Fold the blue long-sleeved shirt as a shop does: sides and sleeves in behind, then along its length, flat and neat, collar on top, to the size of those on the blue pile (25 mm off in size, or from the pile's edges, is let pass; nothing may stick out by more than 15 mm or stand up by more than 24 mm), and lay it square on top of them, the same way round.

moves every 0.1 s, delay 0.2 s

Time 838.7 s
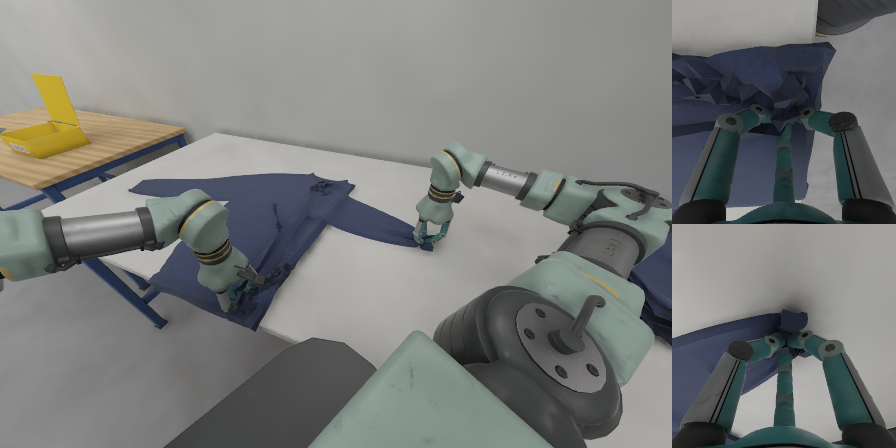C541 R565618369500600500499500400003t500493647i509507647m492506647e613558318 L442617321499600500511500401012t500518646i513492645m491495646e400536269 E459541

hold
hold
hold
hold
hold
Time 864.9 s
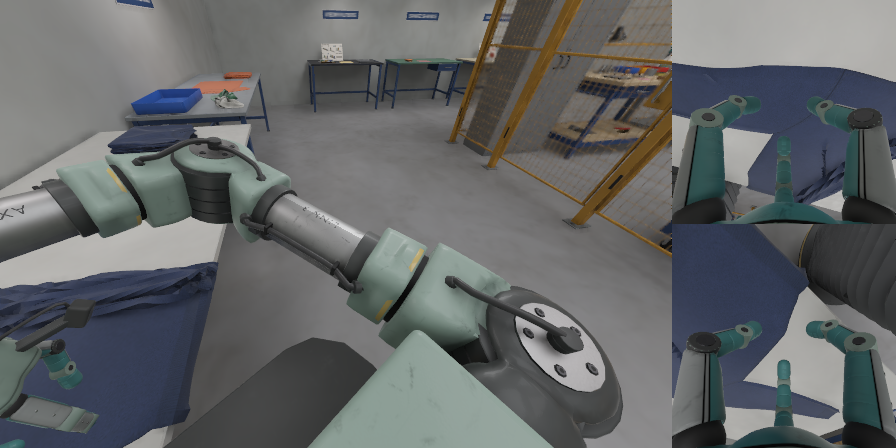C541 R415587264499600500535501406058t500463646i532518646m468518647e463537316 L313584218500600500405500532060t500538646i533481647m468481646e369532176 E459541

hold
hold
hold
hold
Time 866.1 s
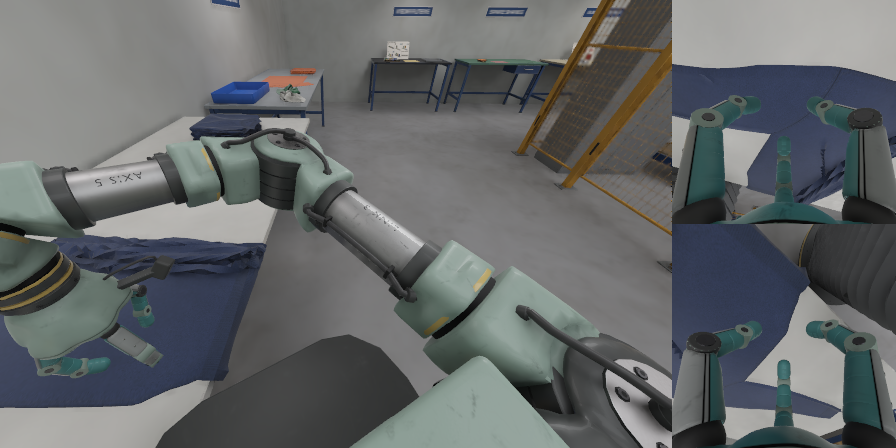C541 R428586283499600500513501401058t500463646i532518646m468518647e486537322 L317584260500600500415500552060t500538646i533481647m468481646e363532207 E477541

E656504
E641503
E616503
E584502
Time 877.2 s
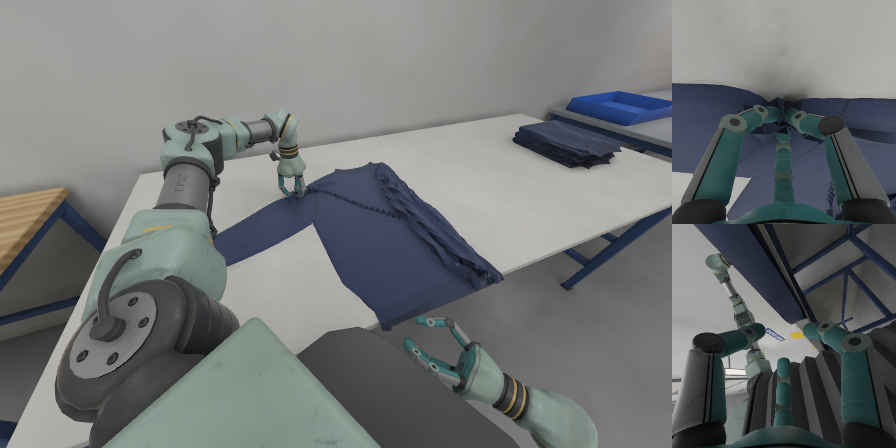C543 R536619290418500557451550429050t500467646i528517646m471516646e599625188 L460618412501600500517500599006t500508646i511493646m490493646e428548350 E541543

R500500499t500491500i508504500m492505500
R500501499t500488500i510506500m490506500
R500502499i509505500
Rm495503500
R499501500t500498500
R498501501
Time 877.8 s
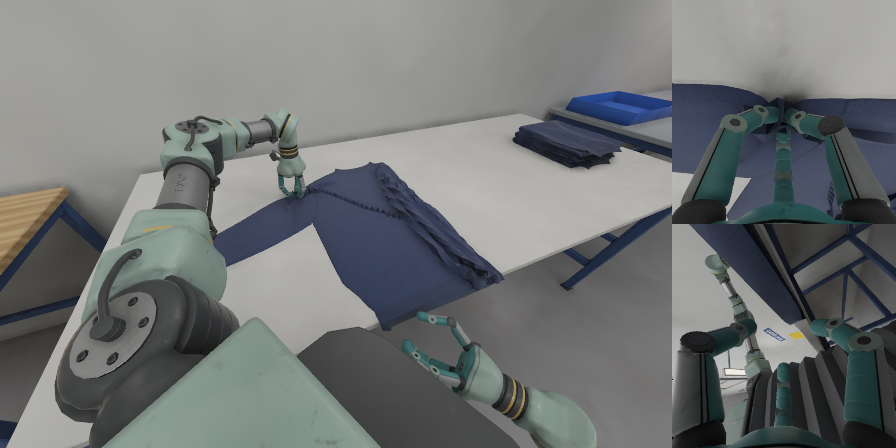C543 R536620290418500557451550429070t500456646i537521646m463521646e599625188 L460618412500600500517500599006t500508646i511493646m490493646e428548350 E541543

R496501503
R495500504
R493499505
R491498507
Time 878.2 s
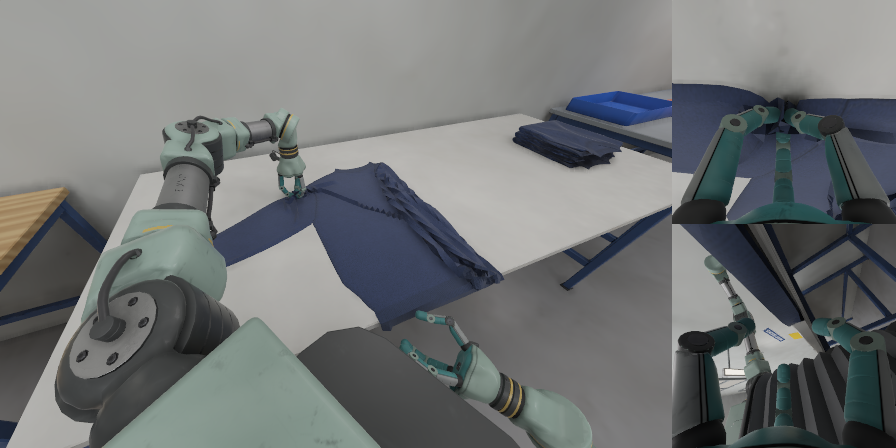C543 R536621291418500557451550429073t500455646i538522646m461522647e599625188 L460618412500600500517500599006t500508646i511493646m490493646e428548350 E541543

R489498508
R488499509
R488499509
R488499509
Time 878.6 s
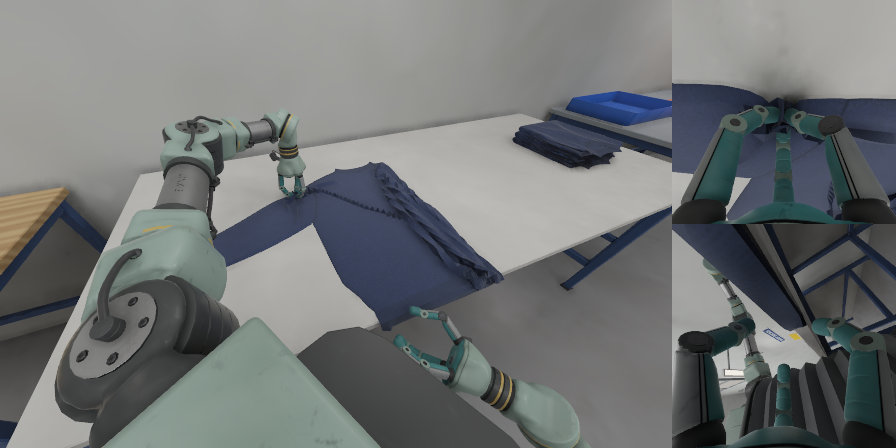C543 R533620293418500557451550429073t500455646i538522646m461522647e598626191 L460618412500600500517500599006t500508646i511493646m490493646e428548350 E541543

R488499509
R489499508
R490499507
R492498505
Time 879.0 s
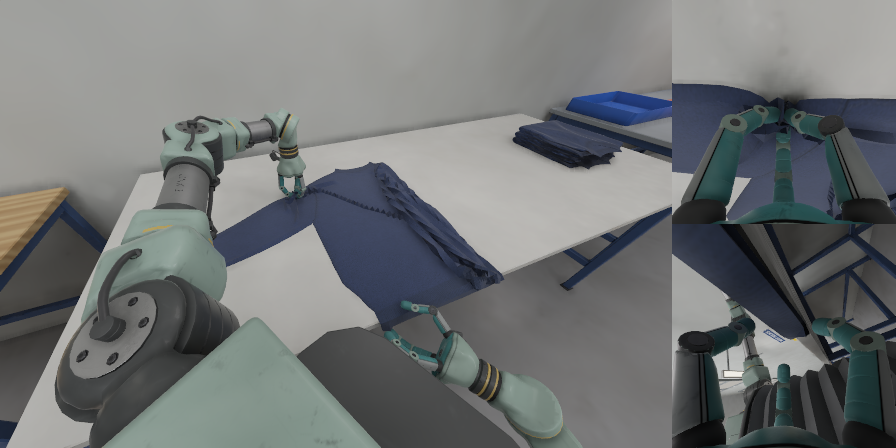C543 R529621297418500557451550429073t500455646i538522646m461522647e596627195 L460618412500600500517500599006t500508646i511493646m490493646e428548350 E541543

R495498504
R497498502
hold
R500497499
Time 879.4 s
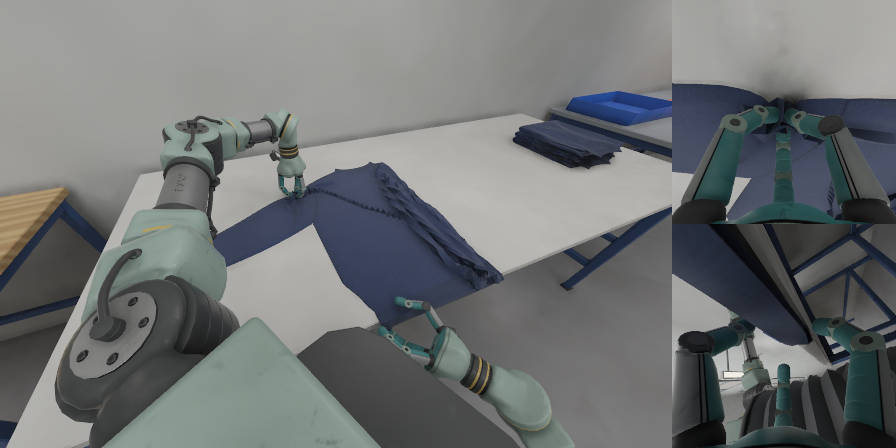C543 R526620299418500557451550429073t500455646i538522646m461522647e595628198 L460618412500600500517500599006t500508646i511493646m490493646e428548350 E541543

R500495497
R501493496
R501492495
R501491495
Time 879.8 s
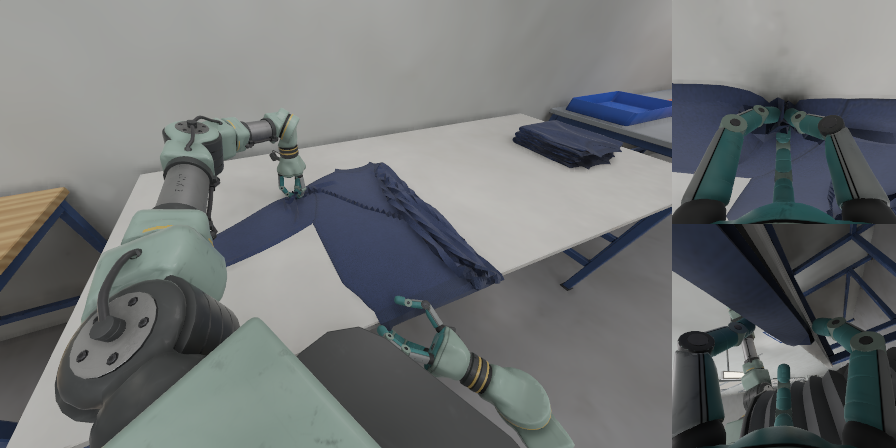C543 R526620299418500557451550429073t500455646i538522646m461522647e595628198 L460618412500600500517500599006t500508646i511493646m490493646e428548349 E541543

R501492496
R501493497
hold
hold
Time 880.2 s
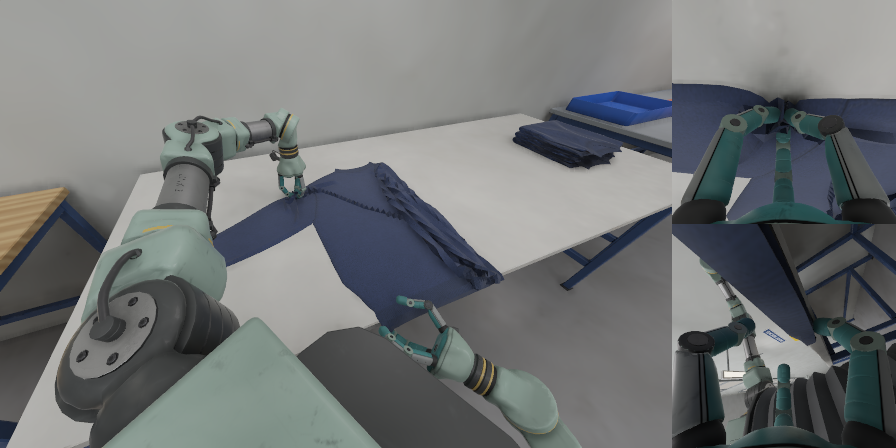C543 R527617297418500557451550429073t500455646i539522646m461522647e597627198 L460618412500600500517500599006t500508646i511493646m490493646e428548349 E541543

R500498499
hold
Ri497499500
hold
Rt500505500i499500500m504498500
R501498498i499500500
Rt500505500i499500500m504498500
Rt500505500i499500500m504498500
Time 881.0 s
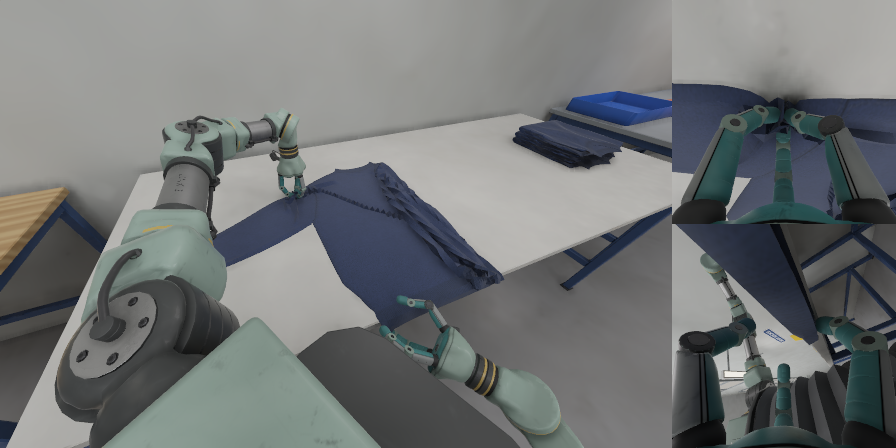C543 R527617297418500557451550429073t500457646i541524647m463521647e597626198 L460618412500600500517500599006t500508646i511493646m490493646e428548349 E541543

R501499498t500505500m504498500
Rt500505500m504497500
Rt500505500m504497500
R501499499t500505500m504497500
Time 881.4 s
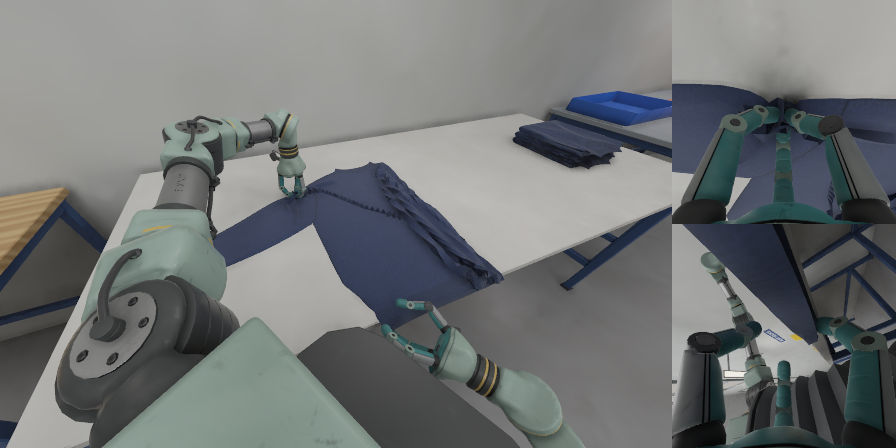C543 R527617297418500557451550429065t500464646i540524647m467519647e597626197 L460618412500600500517500599006t500508646i511493646m490493646e428548349 E541543

Rt500505500m505498500
Rt500505500m505498500
Rt500505500m505498500
Rt500504500m504497500
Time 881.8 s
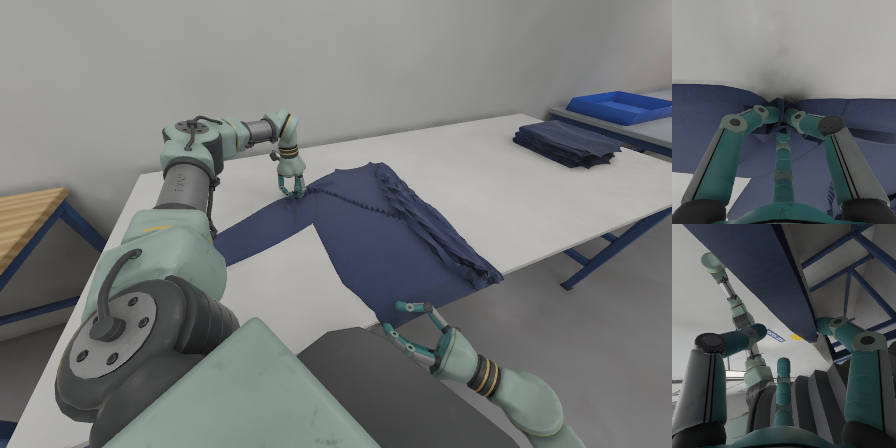C543 R527617297418500557451550429057t500470646i540524647m472516647e597626197 L460618412500600500517500599006t500508646i511493646m490493646e428548349 E541543

R499500499t500504500m504497500
Rt500504500m504497500
R499501499t500504500m505498500
R500501499t500504500m505498500
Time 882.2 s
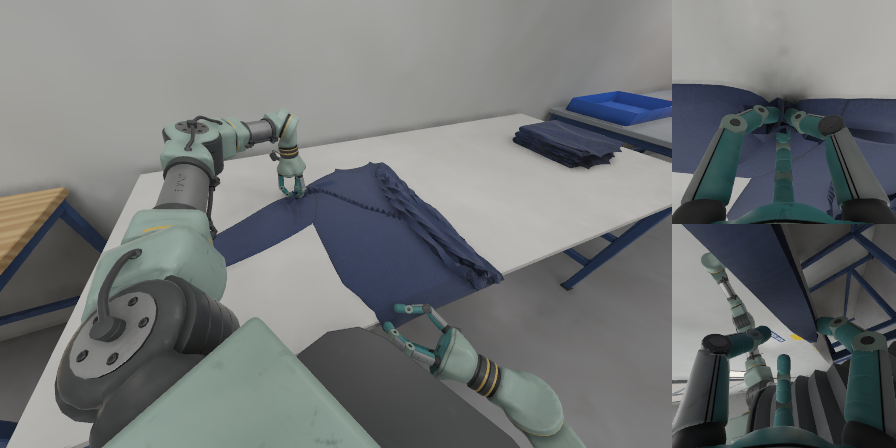C543 R527617297418500557451550429049t500475646i540524647m477513647e597626197 L460618412500600500517500599006t500508646i511493646m490493646e428548349 E541543

R500501499t500504500m505498500
R500501499t500504500m504497500
Rt500504500m504497500
R500501499t500504500m504497500
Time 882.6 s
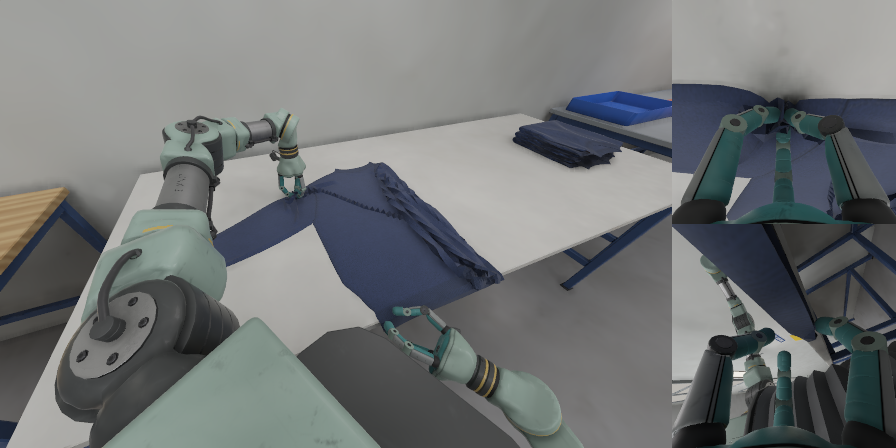C543 R527618297418500557451550429042t500480646i540524647m483511647e597627197 L460618412500600500517500599006t500508646i511493646m490493646e428548349 E541543

R500501500t500504500m505497500
Rt500504500m505497500
R500500500t500504500m505497500
R500500500t500504500m505497500
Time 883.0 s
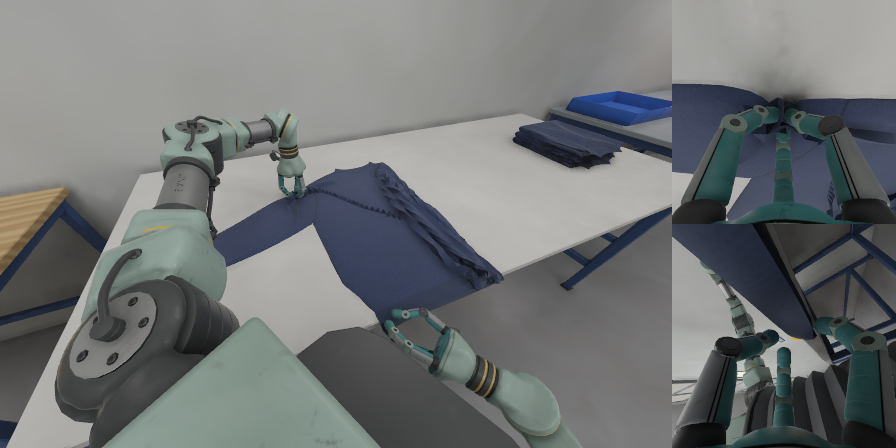C543 R527618297418500557451550429035t500485646i540524647m487507647e597627197 L460618412500600500517500599006t500508646i511493646m490493646e428548350 E541543

Rt500504500m505497500
Rt500504500m505497499
Rt500504500m505497499
Rt500505500m505497499
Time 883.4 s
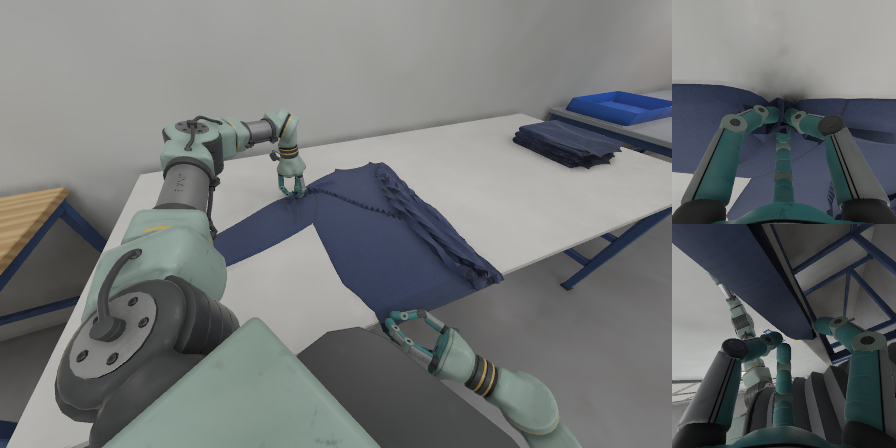C543 R527619297418500557451550429027t500490646i540524647m493504647e596627197 L460618412500600500517500599006t500508646i511493646m490493646e428548349 E541543

Rt500505500m505497500
Rt500506500m505496499
Rt500507499
Rt500505497i496497499m507495495
Rt500511494i488493498m514490491
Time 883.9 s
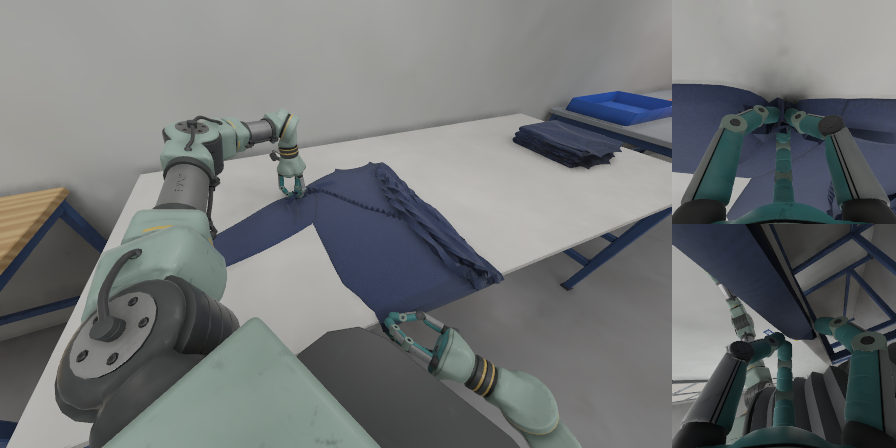C543 R527619297418500557451550429024t500493648i540524647m495504649e596627197 L460618412500600500517500599006t500508646i511493646m490493646e428548349 E541543

Rt500506498i496497500m504495497
Ri496498501m503495498
Ri497498501m503494498
hold
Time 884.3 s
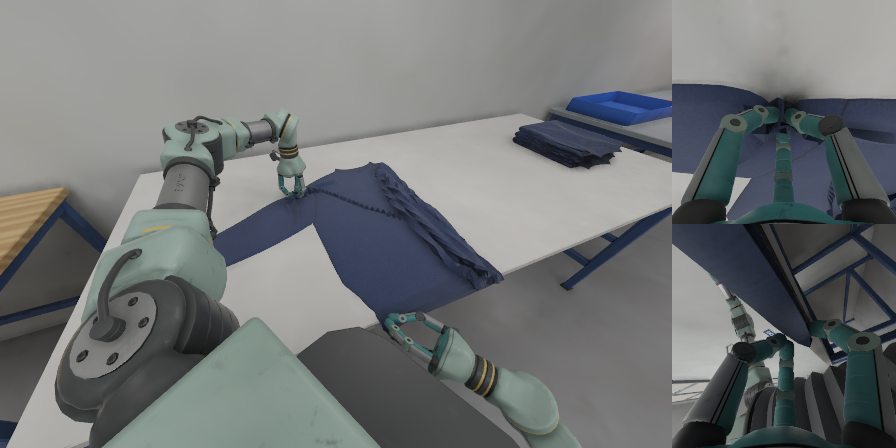C543 R527619297418500557451550429017t500495648i533519646m497506648e596627197 L460618412500600500517500599006t500508646i511493646m490493646e428548349 E541543

Ri496497500
Ri496497500
Ri496498500
Ri496498500
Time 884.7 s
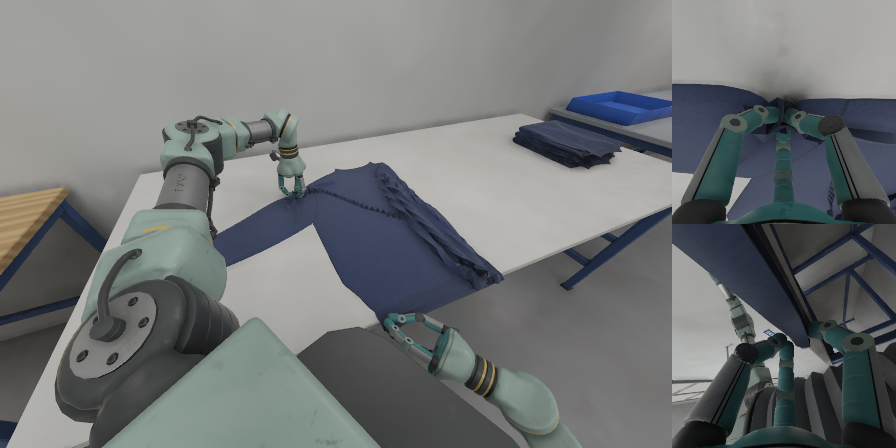C543 R527619297418500557451550429016t500495649i530517647m496507649e596627197 L460618412500600500517500599006t500508646i511493646m490493646e428548349 E541543

Ri496498500
Ri496498500
Ri496498500
Ri496498500
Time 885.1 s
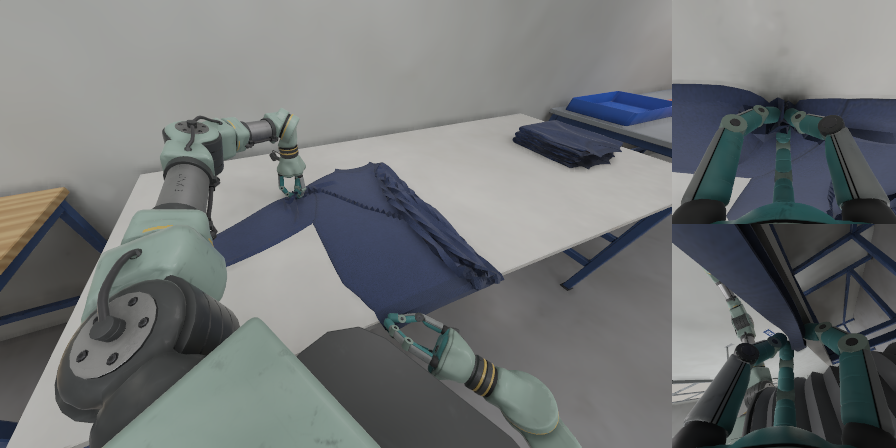C543 R527619297418500557451550429012t500495649i526515647m496507649e596627197 L460618412500600500517500599006t500508646i511493646m490493646e428548349 E541543

Ri496498500
Ri496497500
Ri496497500
Ri496497500
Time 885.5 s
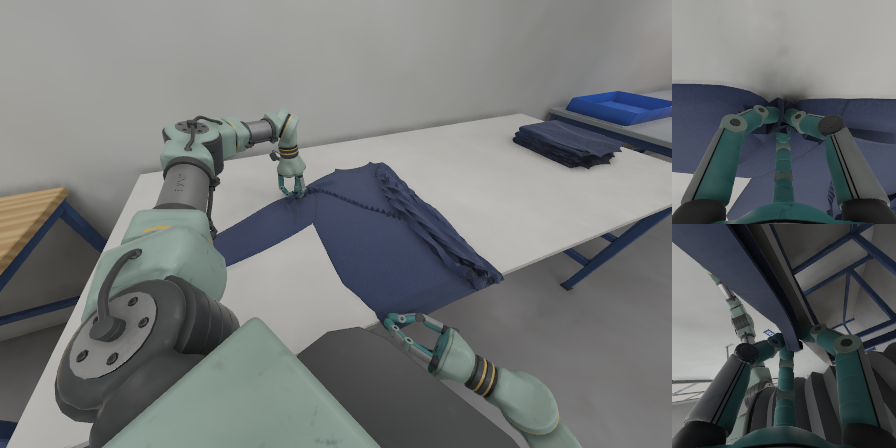C543 R527619297418500557451550429009t500495649i522513647m496506649e596627197 L460618412500600500517500599006t500508646i511493646m490493646e428548349 E541543

Ri495498500
Ri495498500
Ri495498500
Ri495497500
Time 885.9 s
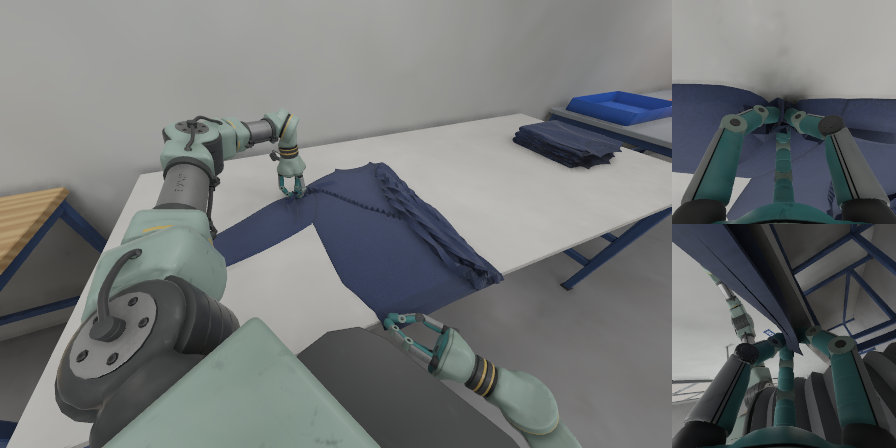C543 R527619297418500557451550429005t500495649i517510647m496506649e596627197 L460618412500600500517500599006t500508646i511493646m490493646e428548350 E541543

Ri495497500
Ri495497499
R499499499i494496499
Ri493496499
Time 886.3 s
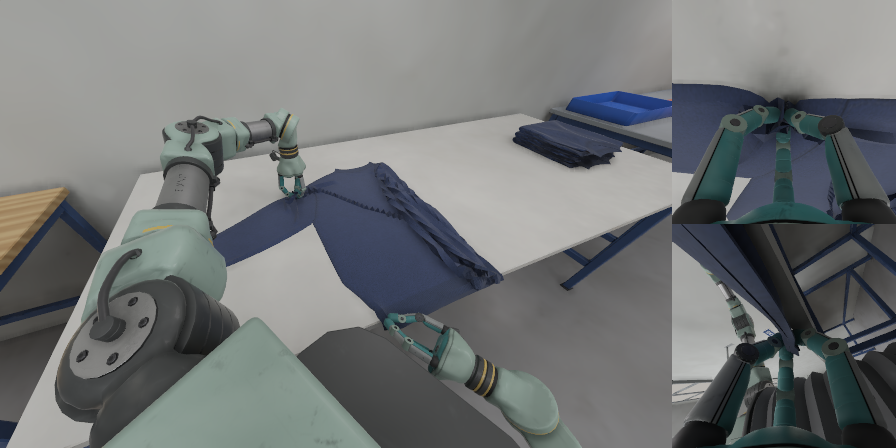C543 R527619297418500557451550429002t500495649i513508648m495506650e596627197 L460618412500600500517500599006t500508646i511493646m490493646e428548350 E541543

Rt500509496i493495496m510491494
R499499500t500515492i486491491m518487488
Rt500521487i479487485m525483481
Rt500521487i477486485m526483480
Rm525483480
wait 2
Rt500520488i479487486m525483481
Rt500515491i484490490m519486486
Rt500512494i489493494m514489491
hold
Rt500513493i487492493m516488489
Rt500515492i485491491m518487487
Rt500516490i483490489m520485485
R500499499t500514492i486492492m517487488 L499500499
Rt500512493i489493493m515489490
R500498497t500512494 L499498499
R500498496 L499497499500499501500
R499498494 L499496499
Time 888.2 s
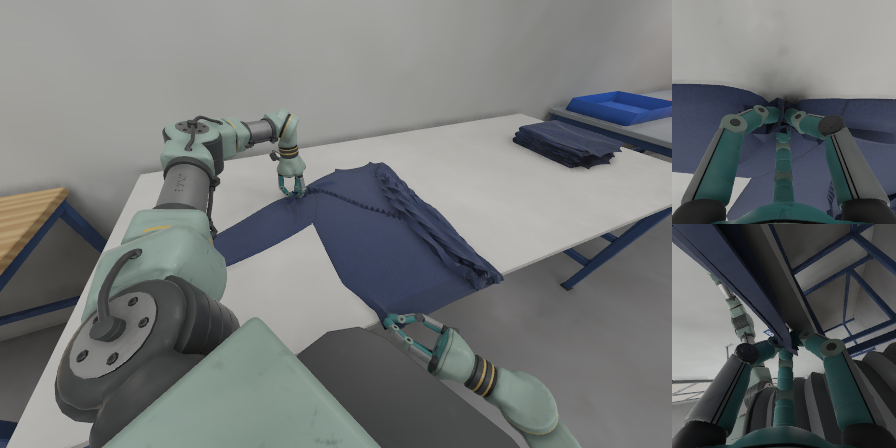C543 R527619297418500557451550429000t500496648i512507647m496505650e596627197 L460618412500600500517500599006t500508646i511493646m490493646e428548350 E541543

R499497494 L500494500
R498497493 L501493500
R498497493 L502492500
R497497493 L502493500
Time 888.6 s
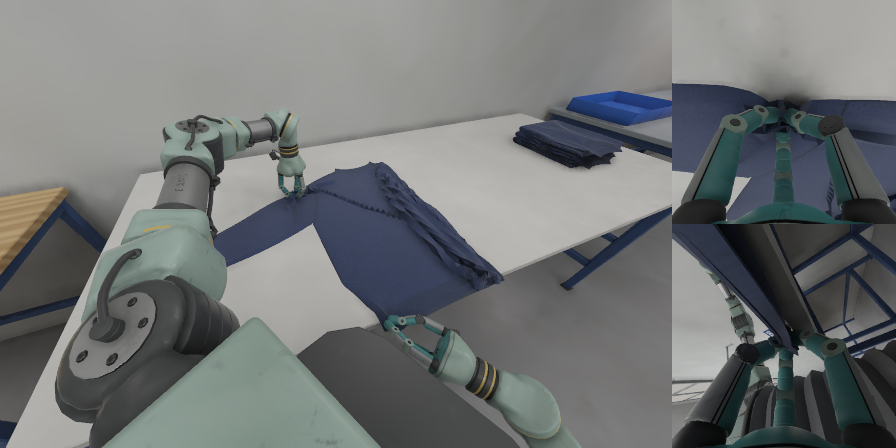C543 R527618296418500557451550429001t500496648i512507647m496506649e597627196 L459617412500600500516500599006t500508646i511493646m490493646e428548349 E541543

R497497493 L502493500
R496497492 L502493500
R496497492 L503493500
R495497492 L503493500
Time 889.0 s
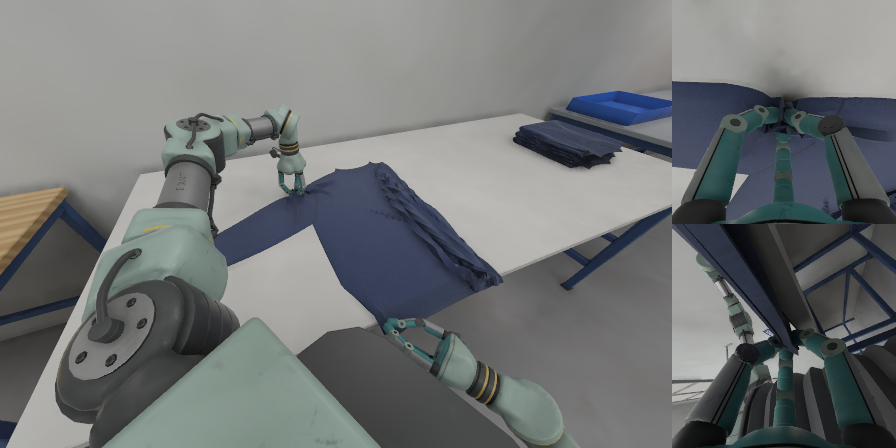C543 R526618294418500557451550429001t500496649i512507647m496506649e597627194 L460616413500600500516500599006t500508646i511493646m490493646e429547350 E541543

R495497492 L503493501
R495497492 L503493501
R496497494
R498498495 L501496499
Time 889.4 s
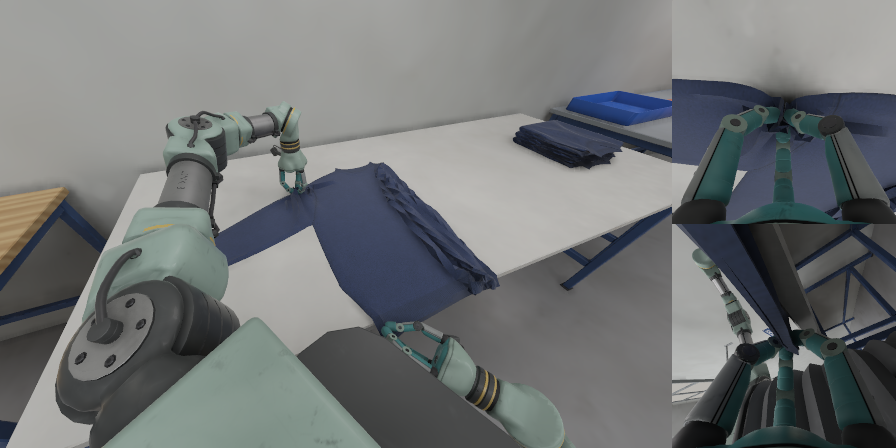C543 R525617292418500557451550429001t500496649i512507647m496506649e597627193 L461614413500600500516500599006t500508646i511493646m490493646e430546350 E541543

R499498497
L500497499
hold
hold
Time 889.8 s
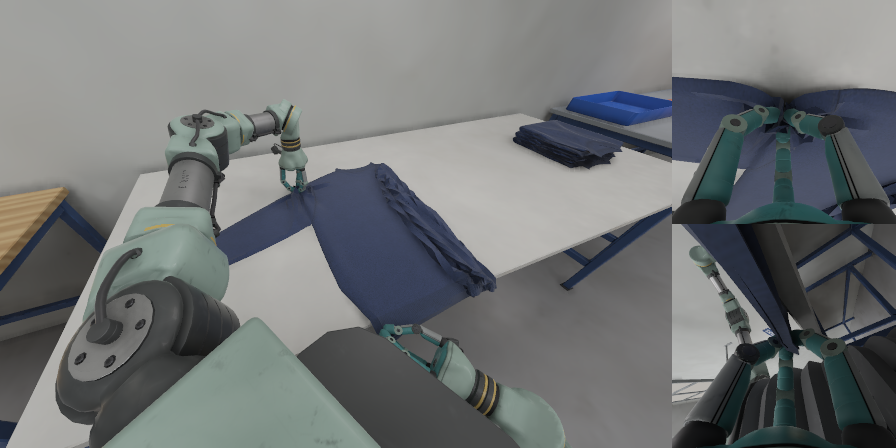C543 R524617291418500557451550429001t500496649i512507647m496506649e597627192 L461613414500600500516500599006t500508646i510493646m490493646e431546350 E541543

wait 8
R500498498499500500500
R500498499498500501500 L501496499
R500497499496500503500 L502494500
R500497499494500504500 L503492501501500500500
R501496500491500506500 L505491502
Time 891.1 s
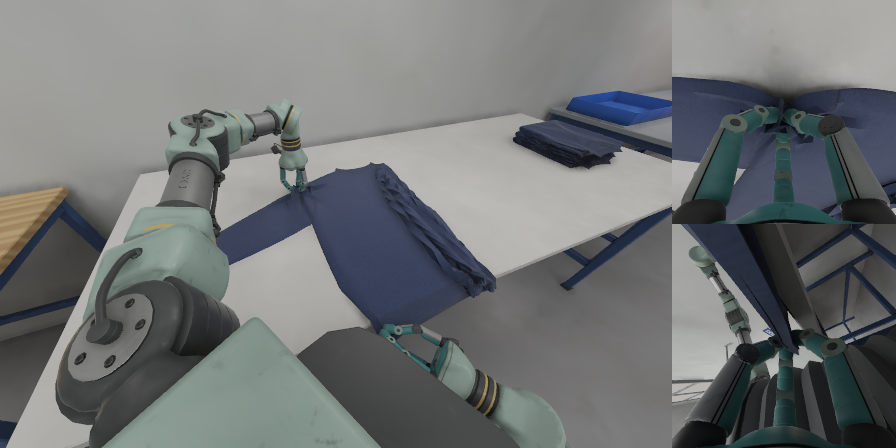C543 R524617291418500557451549428001t500496649i512507647m496506649e597626192 L461613414500600500516500599006t500508646i510493646m490493646e431546350 E541543

R501495500489500508500 L506489502502500499500
R501494501486500510500 L507487503502500499500
R501494501484500511500 L508485504503500499500
R502493501483501512500 L509485505
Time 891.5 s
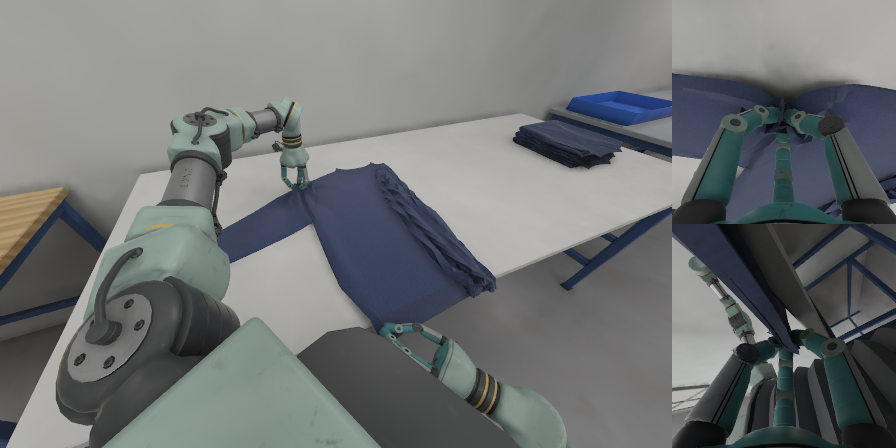C543 R524616291418500557448540424001t500496649i512507647m496506649e598626193 L463611415500600501516499599006t500508646i510493646m490493646e433545351 E541543

R503493502482501513500 L510485505503500500500
R504493502482501513500 L511485505
R504493502481500513500 L512485506503500499500
R505493502481500513500 L512485506
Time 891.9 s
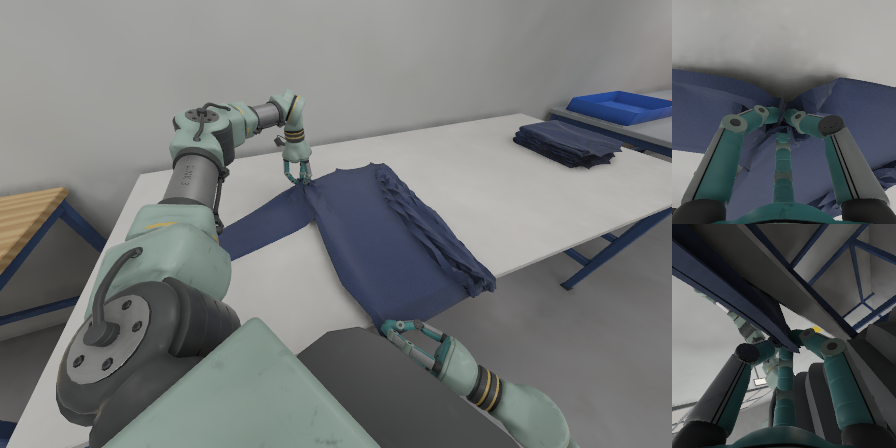C543 R524614292418500557443518419001t500496649i512507647m496506649e599625194 L466607417501600503516497599006t500508646i510493646m490493646e435543351 E541543

R505493502481501514500 L512486506503500499500
R506493502481501514500 L513486506503500499500
R506493501482502514500 L513486506505500499500
R507493502482502514500 L515486506505500499500
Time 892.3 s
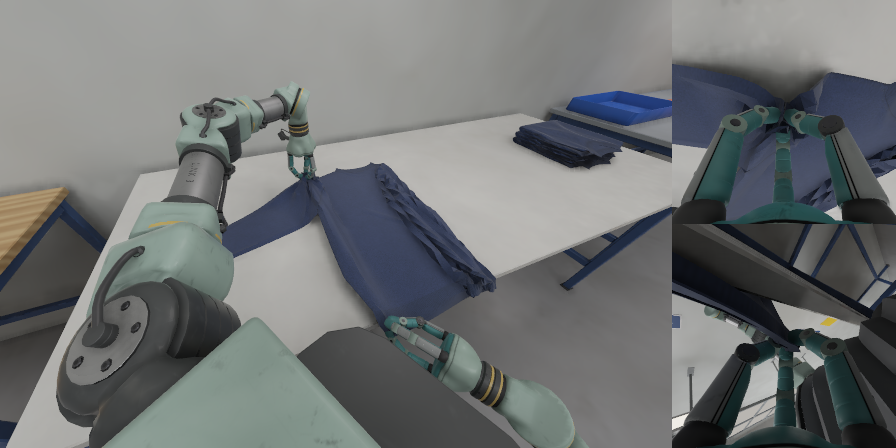C543 R526612293418500558442491419001t500496649i512507647m496506649e601623195 L470602419502600506516494598006t500508646i510493646m490493646e438541352 E541543

R508493502483502513500 L515487506506500499500
R509493502483502513500 L516487507506500499500
R510493503483502513500 L516487507506500498500
R510494503483502514500 L517487507505500498500
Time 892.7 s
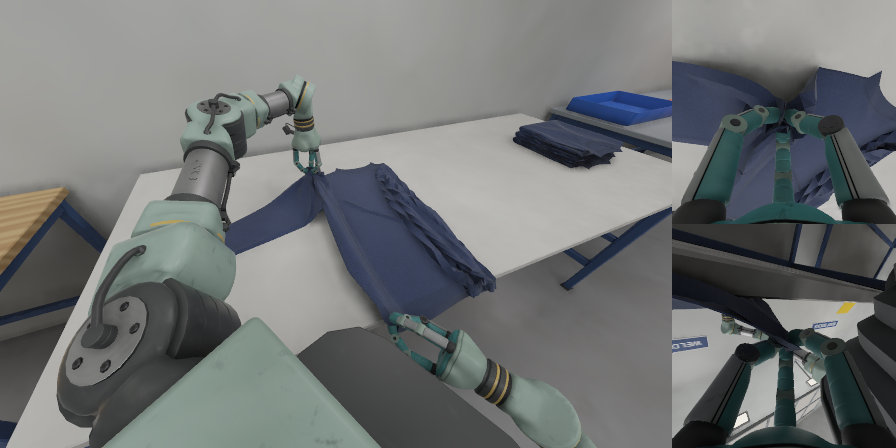C543 R528611295420500559444466424001t500496649i512506647m496506649e603622196 L474598422503599511516489598006t500508646i510493646m490493646e441540352 E541543

R511494503483502514500 L517488507505500498500
R511494503482502514500 L518489507506500499500
R511494503482502514500 L518491507506500499500
R511496503482502514500t500513493i486493493m515488489 L518492507506500499500
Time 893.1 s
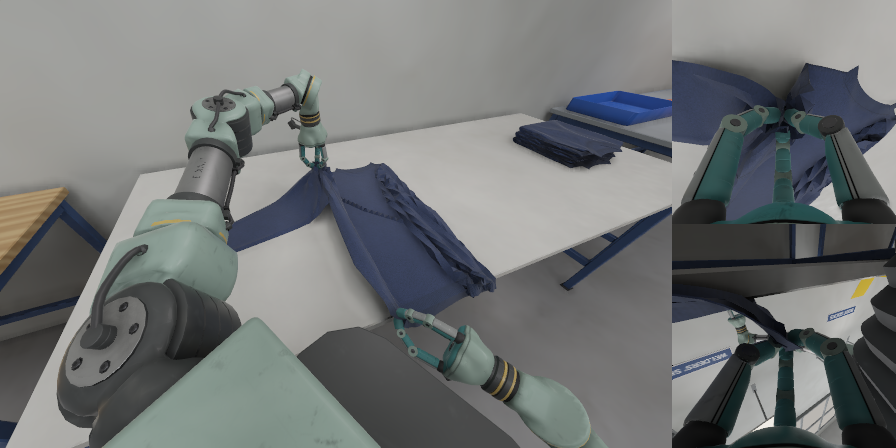C543 R531609296421499561450444435001t500496649i513506647m496506649e605620196 L480595425505599517516483597006t500508646i510493646m490493646e444539352 E541543

R510497502483502514500t500514492i484492492m517487488 L518493507506500498500
R510498502483502514500t500516491i482491490m519486486 L517495506506500498500
R509498502483501514500t500518489i480490488m521485484 L517497506506500498500
R508499502483501514500t500519488i479489487m523483482 L517499506506500498500
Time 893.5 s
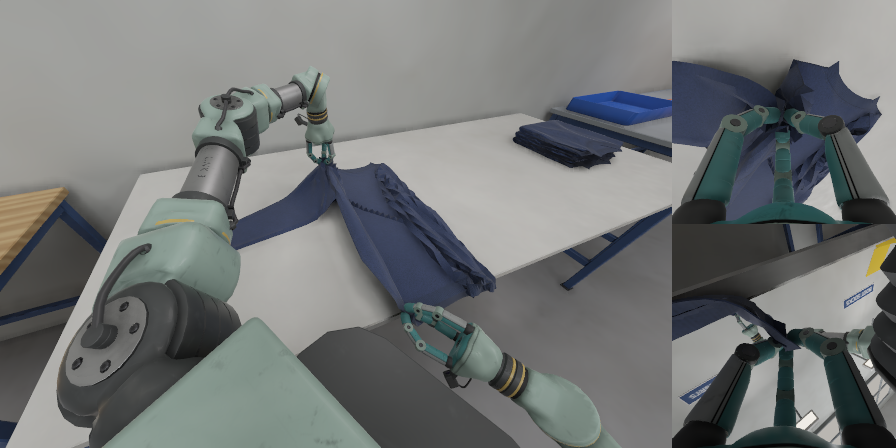C543 R535608298423500563459424449000t500496649i512506647m496506649e607618196 L486593428506597523516477596006t500508646i510493646m490492646e447538353 E541543

R508499501483502515500t500521487i477488485m525482480 L518501507506500498500
R508500501484502515500 L518502506506500498500
R508500501484502515500 L518503506506500498500
R508501501484502514500 L518504505507500497500
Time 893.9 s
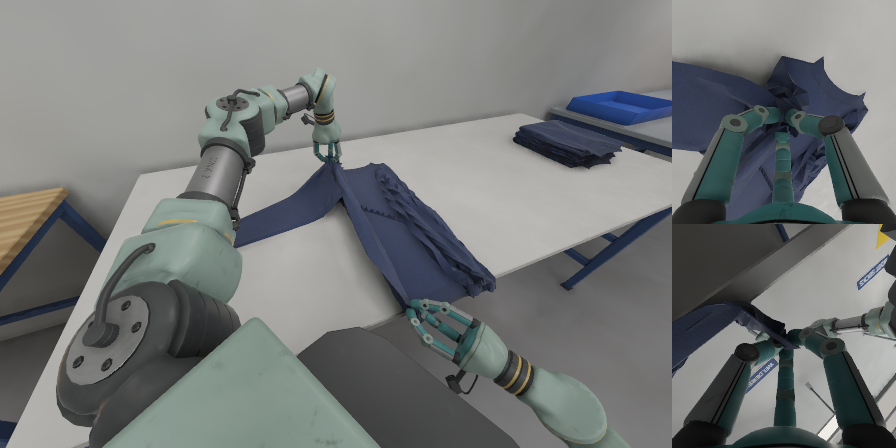C543 R537608299424500565472410466000t500496648i512506647m496506649e608616196 L491593431508595529516470594006t500508646i510493646m490492646e450539353 E541543

R508502501484502514500 L518505506507500497500
R508502501484502514500 L518506505506500497500
R507502500485502514500 L517506505506500498500
R506502500486501512500 L516507504505500498500
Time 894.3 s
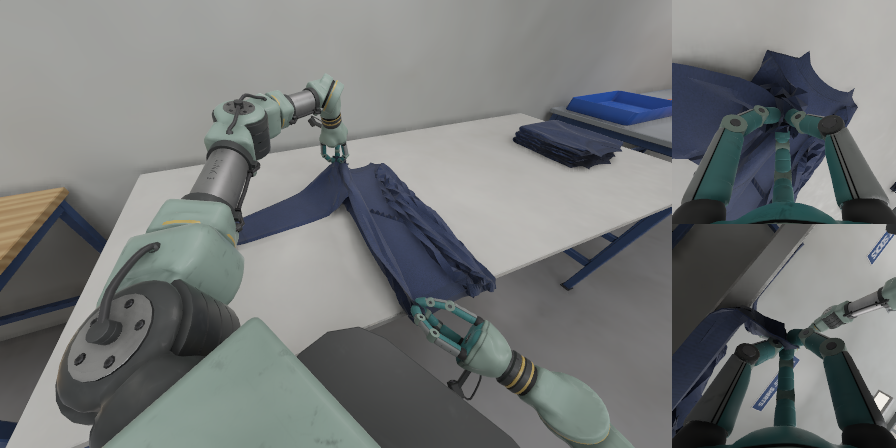C543 R540608300425500567487402484000t500496648i512506647m496506649e609615195 L497594433511593535515464592006t500508646i510493646m491492646e452541354 E541543

R505502500488501511500 L514506504505500498500
R504502500490501509500e499501499 L512506503504500498500
R504502499491501508500 L509505503504500499500
R503501498494501506500 L507503502
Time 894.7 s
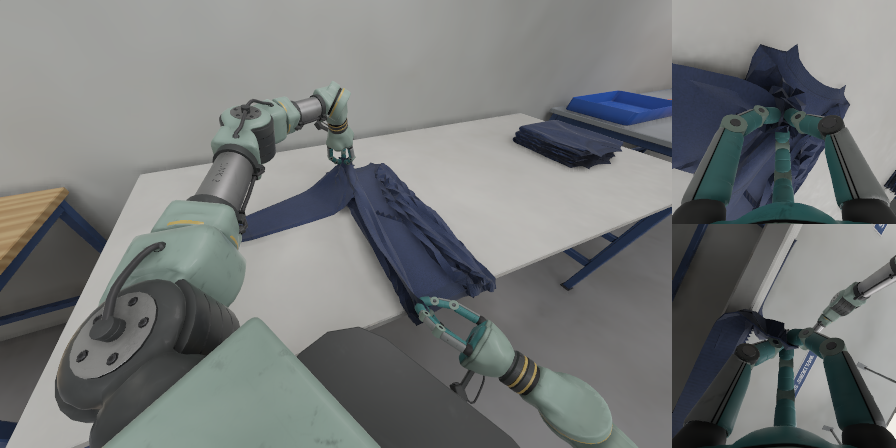C543 R542609301427500568501400501000t500496648i512505647m496506649e610614195 L503597435513591540514458590006t500508646i510493646m491492646e454543354 E541543

R502500498496500504500 L504502501
R501500498498500502500
hold
hold
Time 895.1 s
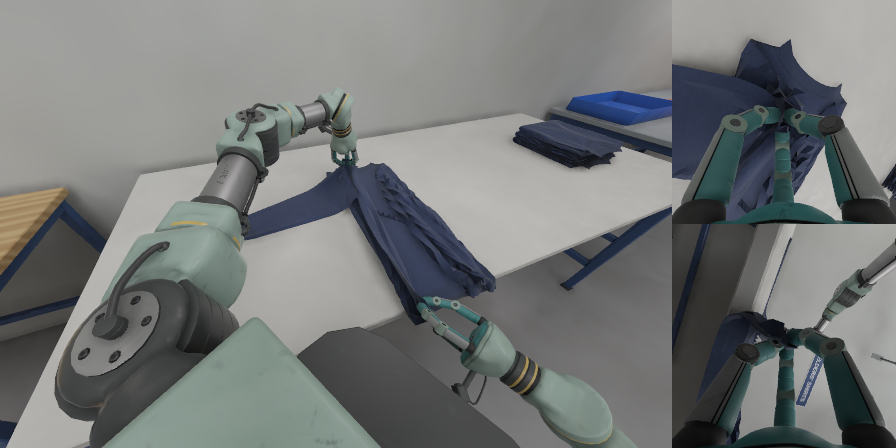C543 R543610301428500569509401509000t500496648i512505647m496506649e610614194 L506599437514589543514456588006t500508646i510493646m491492646e456545354 E541543

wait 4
R500499497499500501500 L501500499501499500500
R501500498497500503500 L503502500502499499500
R502502498493501507500 L506505501
R504503499490501509500 L508507503503500499500
